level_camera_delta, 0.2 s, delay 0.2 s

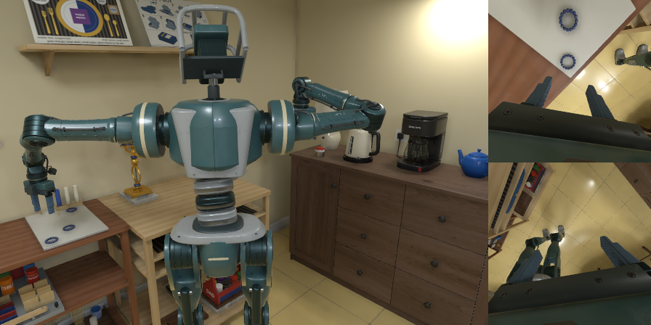R 226 287 1329, 0 100 0, 100 0 5, 110. L -802 537 1196, 0 100 0, 94 0 -35, 65. Base. Camera 696, 0 28 96, 100 2 0

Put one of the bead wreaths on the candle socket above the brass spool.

R500500500 L497587511500489500500 B500500500
